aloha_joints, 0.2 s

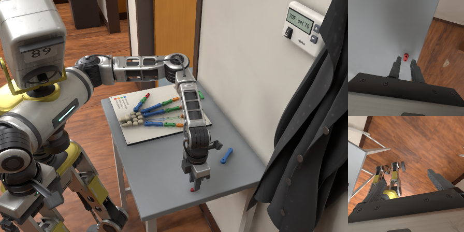R joints 6 113 27 127 -51 100 -135, 265 -305 295, 0 0 -100, 0 -100 0, 110. L joints 93 28 -107 88 -86 75 102, 480 118 42, 0 1 -100, 67 -74 -1, 26. Torso joints 412. Base. Camera 668 -577 910, -28 73 -63, 93 37 1
[1.630, 0.489, -1.870, 1.541, -1.509, 1.307, 1.772, 0.23, 0.103, 1.966, 0.476, 2.219, -0.897, 1.748, -2.352, 1.00, 0.412, 0.000, 0.000, 0.000]

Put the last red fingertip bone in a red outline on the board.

[1.620, 0.491, -1.875, 1.540, -1.519, 1.296, 1.772, 0.23, 0.102, 1.966, 0.476, 2.219, -0.897, 1.748, -2.352, 1.00, 0.412, 0.000, 0.000, 0.000]
